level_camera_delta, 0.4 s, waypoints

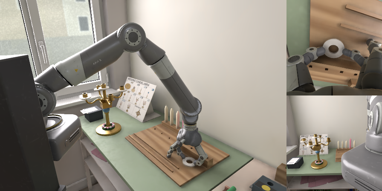R 196 617 791, 1 100 -1, -71 2 70, 48, tips 0 -38 164, 30 101 173, 0 34 165, -30 109 169. Base. Camera 1405, -2 33 95, 100 5 0

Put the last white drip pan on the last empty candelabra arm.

R484459511500494500484t500523490i500497502m500468485r500492505 B500500500
